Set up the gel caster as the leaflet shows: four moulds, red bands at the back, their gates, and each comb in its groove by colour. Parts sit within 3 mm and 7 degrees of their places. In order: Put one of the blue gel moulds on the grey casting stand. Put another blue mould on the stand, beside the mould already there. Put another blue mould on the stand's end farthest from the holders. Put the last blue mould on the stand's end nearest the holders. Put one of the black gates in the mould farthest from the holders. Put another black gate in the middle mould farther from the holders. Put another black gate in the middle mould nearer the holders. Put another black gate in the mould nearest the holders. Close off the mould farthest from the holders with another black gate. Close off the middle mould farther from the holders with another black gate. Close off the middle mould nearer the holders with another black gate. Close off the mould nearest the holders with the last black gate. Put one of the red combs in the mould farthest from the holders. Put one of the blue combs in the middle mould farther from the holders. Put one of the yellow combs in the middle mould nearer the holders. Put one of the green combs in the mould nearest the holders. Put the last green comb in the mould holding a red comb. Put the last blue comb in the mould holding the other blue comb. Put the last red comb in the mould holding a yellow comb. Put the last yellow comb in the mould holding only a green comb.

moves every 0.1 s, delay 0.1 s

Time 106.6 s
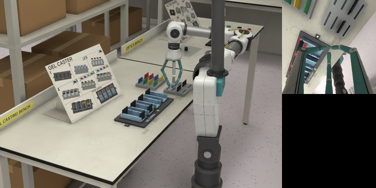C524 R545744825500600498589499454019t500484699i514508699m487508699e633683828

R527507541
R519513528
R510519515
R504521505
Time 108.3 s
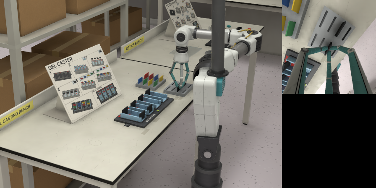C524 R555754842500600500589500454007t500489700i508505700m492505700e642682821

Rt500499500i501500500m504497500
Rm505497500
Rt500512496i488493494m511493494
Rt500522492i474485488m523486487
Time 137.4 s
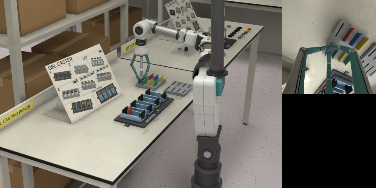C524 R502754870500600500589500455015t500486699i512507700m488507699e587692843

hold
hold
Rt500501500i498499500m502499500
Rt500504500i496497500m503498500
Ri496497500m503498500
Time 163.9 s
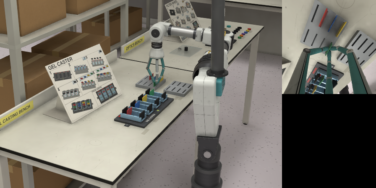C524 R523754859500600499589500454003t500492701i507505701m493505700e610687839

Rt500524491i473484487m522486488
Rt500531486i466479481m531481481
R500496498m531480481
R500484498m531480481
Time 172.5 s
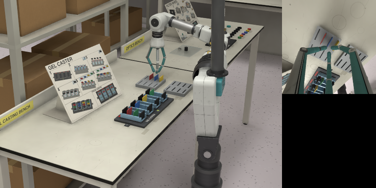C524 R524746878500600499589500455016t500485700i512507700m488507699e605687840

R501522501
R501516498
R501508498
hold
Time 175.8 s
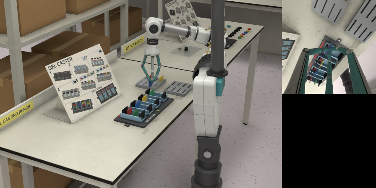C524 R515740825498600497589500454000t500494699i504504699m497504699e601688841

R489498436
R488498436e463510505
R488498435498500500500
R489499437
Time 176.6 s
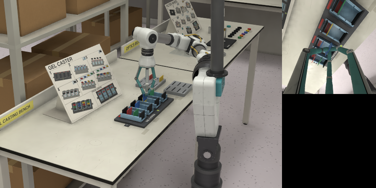C524 R507740782497600494589499454000t500494699i504504699m497504699e570696843

R500512493
R501505497499500501500
R501501498
hold
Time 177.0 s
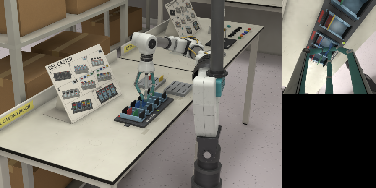C524 R506745778497600493589499454000t500494699i504504699m497504699e568698842

hold
hold
R500500500499500500500
R499503500498500501500
R499506499
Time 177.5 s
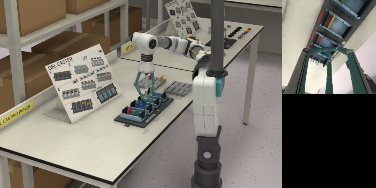C524 R506745778497600492589499454000t500494699i504504699m497504699e569698842

R499508497
R500507497
R500504497
R501502499
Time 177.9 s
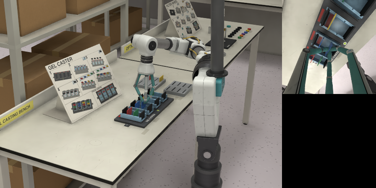C524 R506748777496599490589499454000t500494699i504504699m497504699e571699843

R501501500
R501502500501500499500
R500502498503500499500
R500504497504500498500
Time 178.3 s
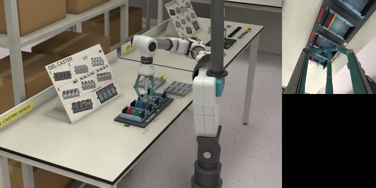C524 R506749778496599491589499454000t500494699i504504699m497504699e571699843

R499504496505500498500
R499505496505500498500
R499504496504500498500
R500503497
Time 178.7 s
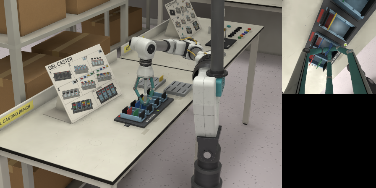C524 R505751777498600496589500454000t500494699i504504699m497504699e566700842

hold
hold
Rt500520491i476485487m523485487
Rt500507497i491495496m508495496
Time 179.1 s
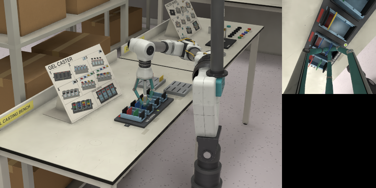C524 R505752777500600498589499454000t500494699i504504699m497504699e564701841

Rt500499500i501500500m499500500
Rt500499500i501500500m499500500
Rt500499500i501500500m499500500
Rt500499500i502500500m499501500
Rt500495500i505502500m494503500
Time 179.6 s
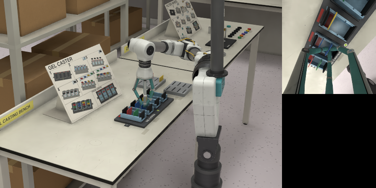C524 R505752777500600498589499454003t500492699i506506699m495506699e564701841

Rt500493500i505502500m492503500
Rt500496500i504501500m495501500
hold
R501497498m500499500
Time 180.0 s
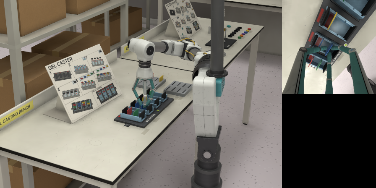C524 R505752777500600498589499454016t500485699i511508699m488508699e564701841

R501487499
R501476501
R502474512
R504480526
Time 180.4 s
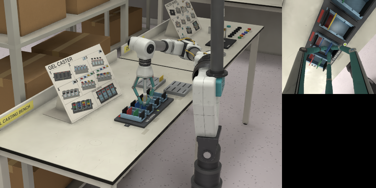C524 R505749777499600498589499454015t500486699i512507699m488507699e563700841

R506489544
R509495556
R509498563501500500500
R509498564
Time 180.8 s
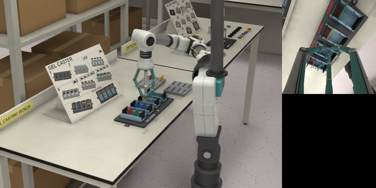C524 R507744790500600497589499454015t500486699i512507699m488507699e575696843

R509499564
R509499564
R509499564
R508498564502500500500
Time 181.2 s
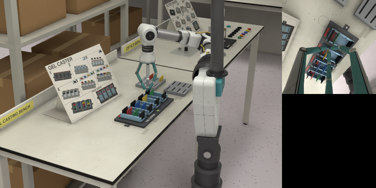C524 R510744814500600498589499454015t500486699i512507699m488507699e591692843

R508498564
R509498564
R509498564
R509498564
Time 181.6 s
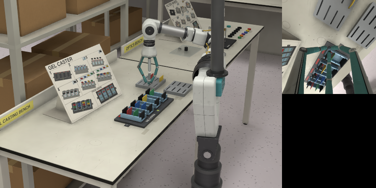C524 R512744834500600498589499454015t500486699i512507699m488507699e599689842

R509499564
R509499564
R509499564502500500500
R508499563
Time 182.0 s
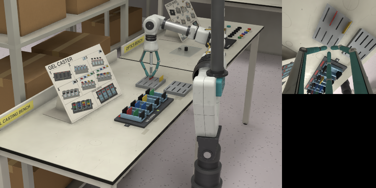C524 R515744857500600498589499454015t500486699i512507699m488507699e601689841

R507503555
R506509544
R504516527
R502521512
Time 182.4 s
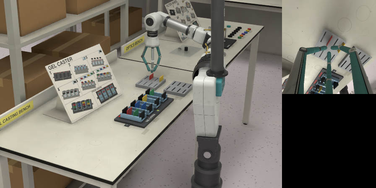C524 R518745880500600499589499454015t500486699i512507699m488507699e597690842

R501521502
R501518499
R501511498
hold
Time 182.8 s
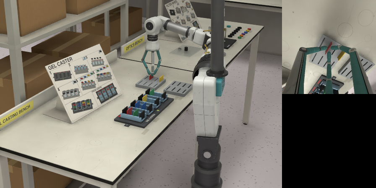C524 R518753884500600500589500454015t500486699i512507699m488507699e597691842

hold
hold
hold
Rt500504500i496498500m504497500
hold
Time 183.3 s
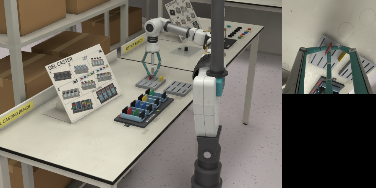C524 R518754884500600500589500454015t500486699i512507699m488507699e597691842

Rt500504500i496497500m504497500
Rt500504500i496497500m504498500
Rm504498500
Rt500499500i496497500m501500500
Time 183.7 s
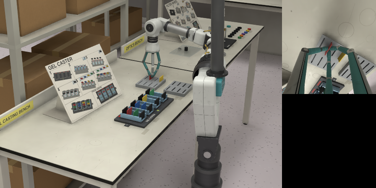C524 R518754884500600500589500454005t500490699i507505699m492504700e597691842

Rt500501500i499499499m502499499
Rt500511496i487492494m513492494
Rt500521491i476486487m525485487
Rt500527488i468481481m532481481
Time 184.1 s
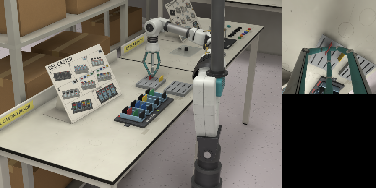C524 R518754884500600500589500454000t500492699i505503699m495503699e597691842

R500491498
R500478498
R500466494
R500459487
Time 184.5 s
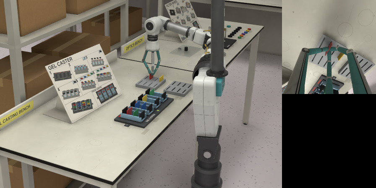C524 R518750884500600500589500454000t500493698i504503698m496503698e597691842

R500465472
R499477455499500500500
R499490441498500500500
R499496434
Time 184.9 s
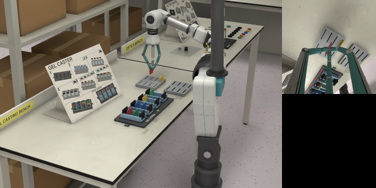C524 R517740873500600500589500454000t500493698i504503698m496503698e598689842

R499498432498500501500
R499499431497500501500
R499499431
R499499431497500501500
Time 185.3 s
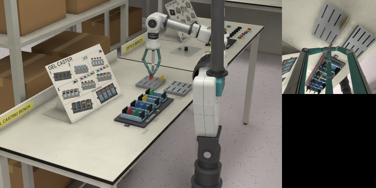C524 R517740850499600498589500454000t500493698i504503698m496503698e604687841

R499499432497500501500
R499499432497500501500
R498499432497500500500
R498499431497500500500
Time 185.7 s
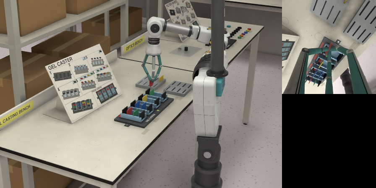C524 R516740826498600496589500454000t500493698i504503698m496503698e604686840

R498499433497500500500
R499499435497500501500e481507505
R500504446e484505504
R500513463e493502502
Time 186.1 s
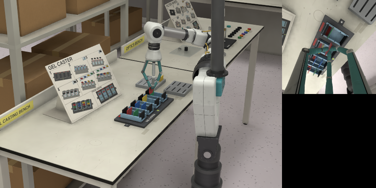C524 R516740804497600494589500454000t500493698i504503698m496503698e597690842

R500516480
R500512492
R500505497
hold
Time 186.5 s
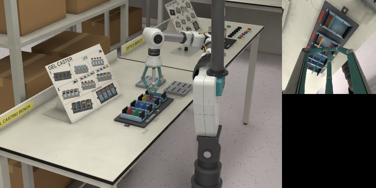C524 R516745797497600493589499454000t500493698i504503698m496503698e594691843

hold
hold
R501501499499501501500
R502503499499502502500
R502506498499502502500
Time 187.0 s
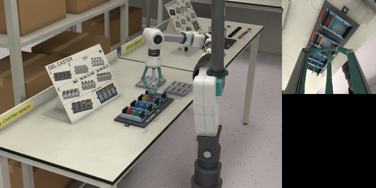C524 R515745797497600492589499454000t500493698i504503698m496503698e594691842

R501507497
R499507496
R499505497
R501502499
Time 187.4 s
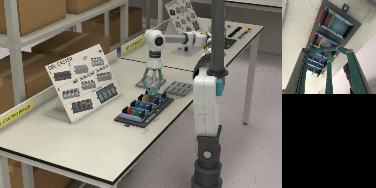C524 R516748796495600491588500452000t500493698i504503698m496503698e597690842

R502501500
R502501500501500500500
R500503498502500499500
R499504497504500499500
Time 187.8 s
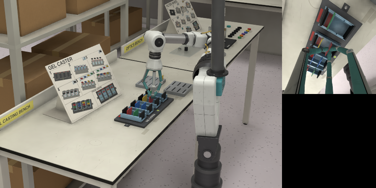C524 R516749796495600492588500452000t500493698i504503698m496503698e597690842

R499505496505500498500
R499505496505500498500
R499504496504500498500
hold
